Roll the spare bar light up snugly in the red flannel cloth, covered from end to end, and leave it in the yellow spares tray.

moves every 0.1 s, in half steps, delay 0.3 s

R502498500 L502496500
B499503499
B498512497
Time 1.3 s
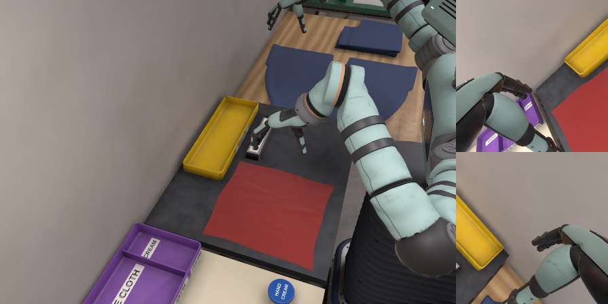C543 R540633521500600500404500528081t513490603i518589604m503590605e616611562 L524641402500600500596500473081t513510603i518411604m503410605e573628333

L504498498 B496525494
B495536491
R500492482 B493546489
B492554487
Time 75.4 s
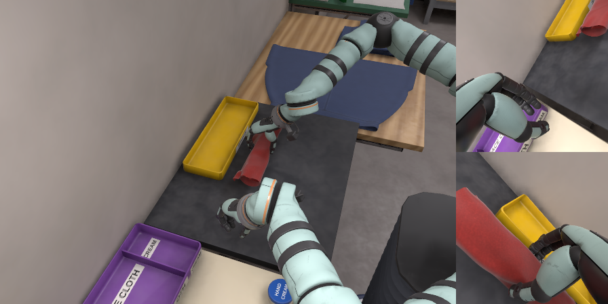C543 R519691458500600499406500534039t512508604i518560606m504560606e599619489 L500675374500600499575499434019t513476604i518445606m504445605e540620288

R504496538
hold
hold
Rt503533492i499479493m500487495
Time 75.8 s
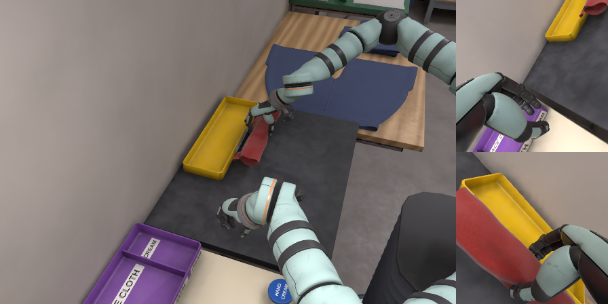C543 R519692476500600499406500535040t512508604i518560606m504561606e606620495 L500675374500600499575499434019t513476604i518445606m504445605e540620288

R502496500
hold
hold
Ri498479493
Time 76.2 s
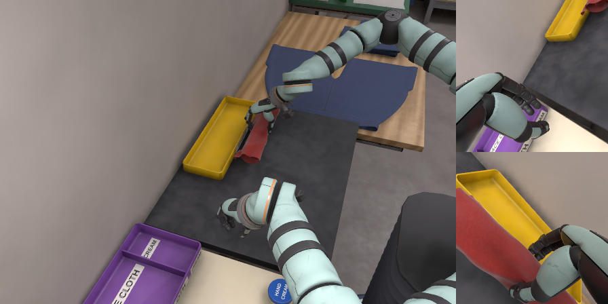C543 R519692478500600499406500535038t512509604i518559606m504560606e607621496 L500675374500600499575499434019t513476604i518445606m504445605e540620288

hold
hold
hold
hold
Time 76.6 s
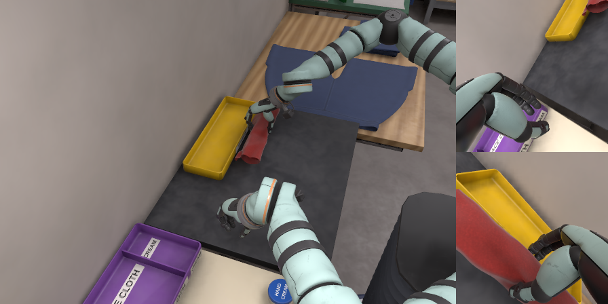C543 R519692478500600499406500535038t512508604i518559606m504560606e607621496 L500675374500600499575499434019t513476604i518445606m504445605e540620288

hold
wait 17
R483498506500502500500
R463500514
R451502515m500488496
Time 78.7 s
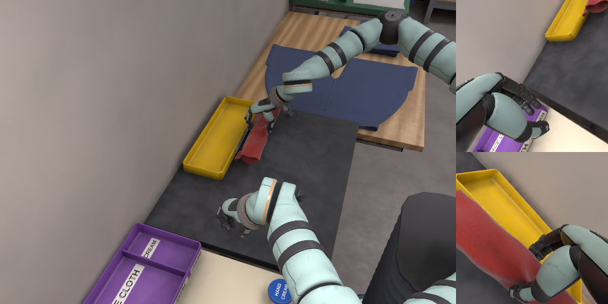C543 R519692478500600499406500535038t512508604i518559606m504559606e606621496 L500675374500600499575499434019t513476604i518445606m504445605e540620288

R448500518502500500500
R448500520
R450502519502500502500
R452506517
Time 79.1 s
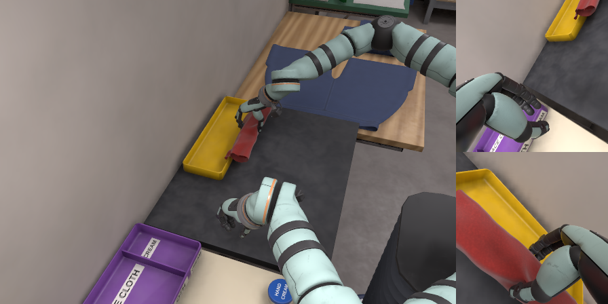C543 R512693481500600499407501536038t512508604i518559606m504559606e601623492 L500675374500600499575499434019t513476604i518445606m504445605e540620288

R457510517
R467516513
R473520511
R479524508
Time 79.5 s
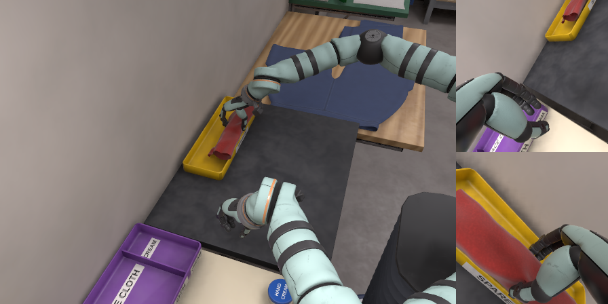C543 R500695485501600500407501536038t512508604i518559606m503559606e593629485 L500675374500600499575499434019t513476604i518445606m504445605e540620288

R485522506
R488518505
R494514505
R500508500
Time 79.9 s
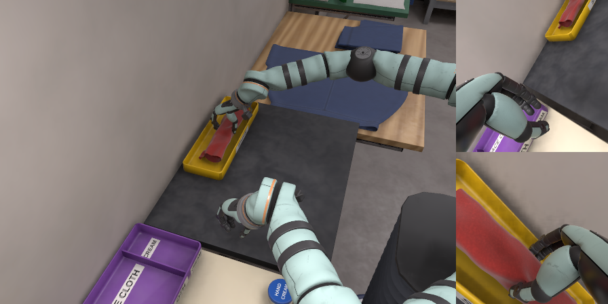C543 R493700487501600500407501536038t512508604i518559606m503559606e587637477 L500675374500600499575499434019t513476604i518445606m504445605e540620288

R504504500
hold
hold
hold
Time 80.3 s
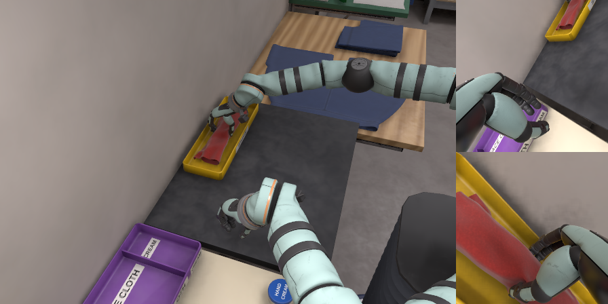C543 R490703488500600500407500536038t512508604i518559606m503559606e584642471 L501675374500600499575500434019t513476604i518445606m504445605e540620288

hold
hold
hold
hold
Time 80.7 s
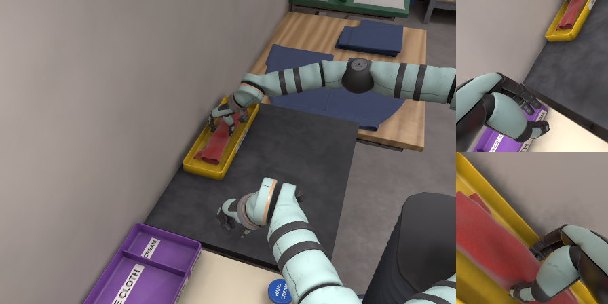C543 R490703488501600500407500536038t512508604i518559606m503559606e584642471 L500675374500600499575499434019t513476604i518445606m504445605e540620288

hold
hold
hold
hold
hold
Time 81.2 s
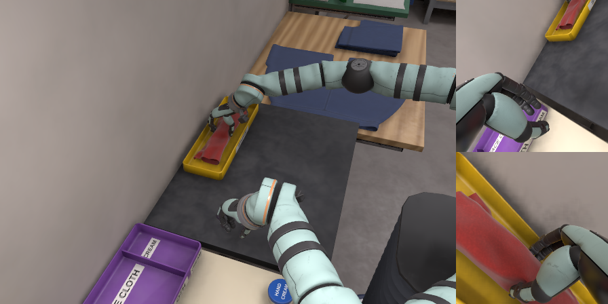C543 R490703488501600500407500536038t512508604i518559606m503559606e584642471 L500675374500600499575499434019t513476604i518445606m504445605e540620288

hold
hold
hold
hold
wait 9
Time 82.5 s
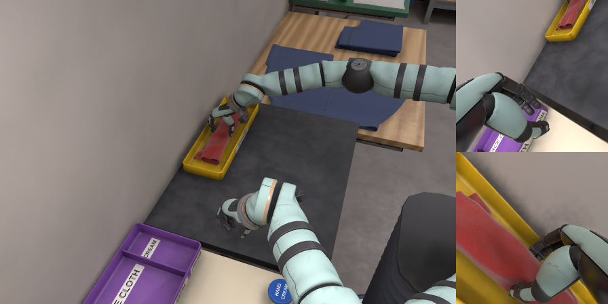C543 R490703488501600500407500536038t511508604i518559606m503559606e584642471 L500675374500600499575499434019t513476604i518445606m504445605e540620288

hold
hold
hold
hold
R506496499
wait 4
R506494499
hold
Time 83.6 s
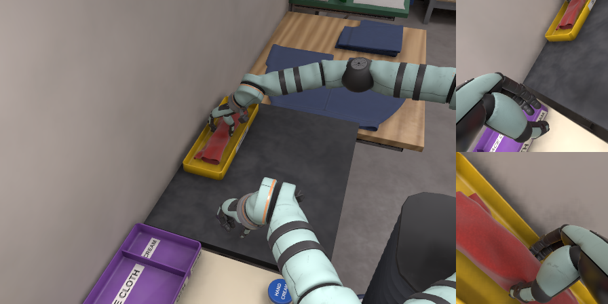C543 R490703488501600500407500536038t511508604i518559606m503559606e584642472 L500675374500600499575499434019t513476604i518445606m504445605e540620288

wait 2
R506498497t503532493i499480494m500489496
Rt502523497i500490497m500496498
Rt502509500i500503500m500505500
Rt501502500i500509499m501509499
Ri500509499m501508499
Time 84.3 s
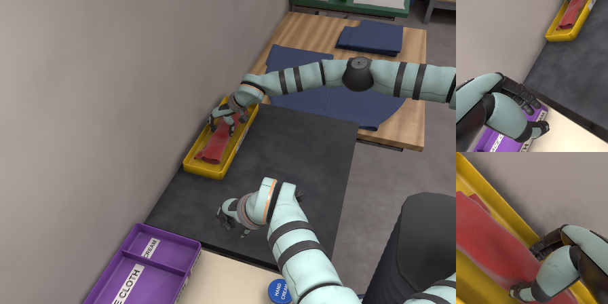C543 R490703488500600500407500536038t511508604i517559606m503559606e584642472 L500675374500600499575499434019t513476604i518445606m504445605e540620288

Ri500507499m500506499
Rt501499500i500503500m500502500
Ri500499500
R506488499t500499500
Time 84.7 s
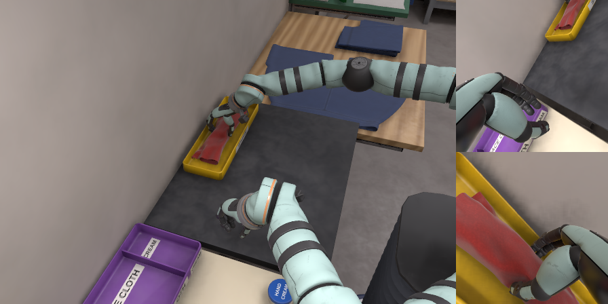C543 R490703488500600500407500536045t512511604i518568605m504568605e584642472 L500675374500600499575499434019t513476604i518445606m504445605e540620288

R506470499502500504500m500499500
R506454497503500506500
R508444497503502506500
R514438495501502506500
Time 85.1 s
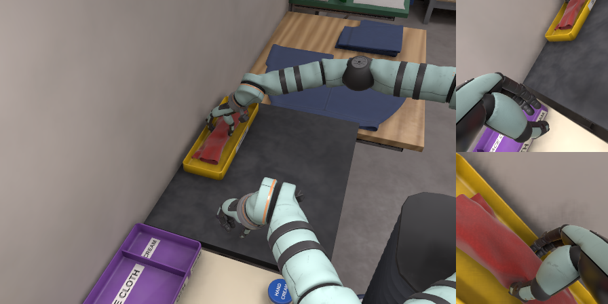C543 R490702488500600501407500536046t513510604i518569605m504569605e584641472 L500675374500600499575499434019t513476604i518445606m504445605e540620288

R527436489500500504500
R546440481
R568450473
R581456469498500496500
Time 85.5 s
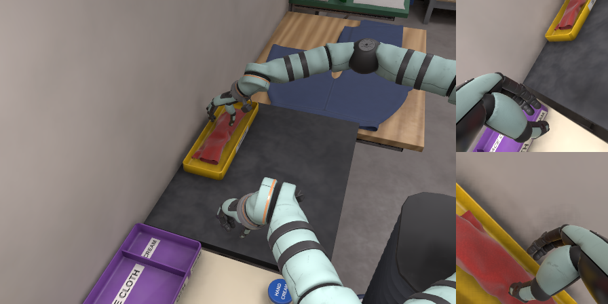C543 R492690488495600503407495537046t513510604i518568605m504569605e588632479 L500675374500600499575499434019t513476604i518445606m504445605e540620288

R587460467497500494500
R587460467497500492500
R585462467
R577464470497500494500
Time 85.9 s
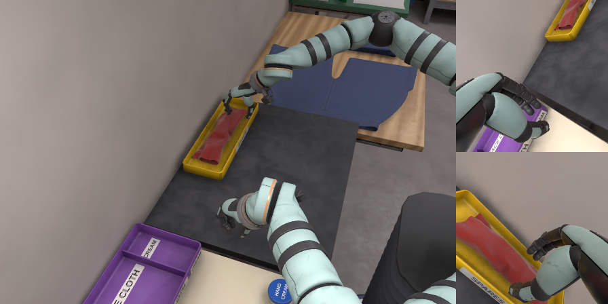C543 R504681483495600503407494537046t513510604i518568605m504569605e599618489 L500675374500600499575499433019t513476604i518445606m504445605e540620288

R562470475497500494500
R543480483497500494500
R521490492
R508496497
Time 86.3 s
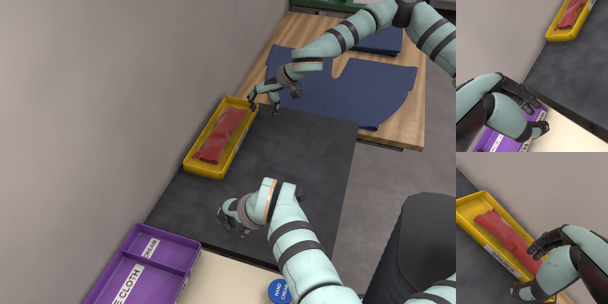C543 R523672475498600501407497537046t513510604i518568605m504569605e611608495 L501675374500600499575499433019t513476604i518445606m504445605e540620288

hold
hold
hold
hold
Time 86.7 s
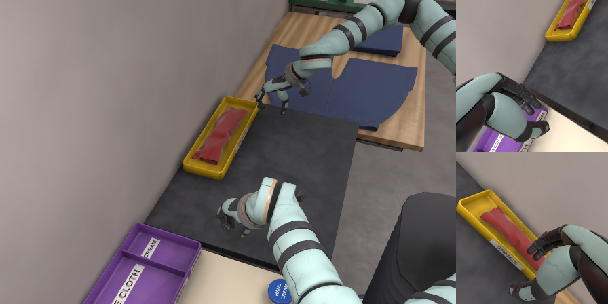C543 R527670474500600501407500537046t513510604i518568605m504569605e615606496 L500675374500600499575499434019t513476604i518445606m504445605e540620288

hold
hold
hold
hold
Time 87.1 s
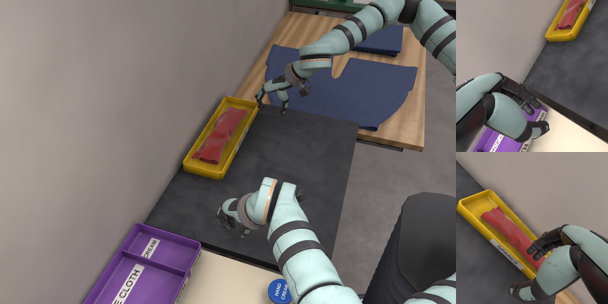C543 R527670474500600500407500537046t513510604i518568605m504569605e615606496 L501675374500600499575499434019t513476604i518445606m504445605e540620288

hold
hold
hold
hold
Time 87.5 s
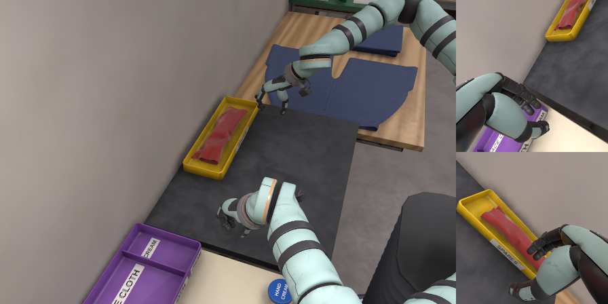C543 R527670474500600500407500537046t513510604i518568605m504569605e615606496 L500675374500600499575499434019t513476604i518445606m504445605e540620288

done
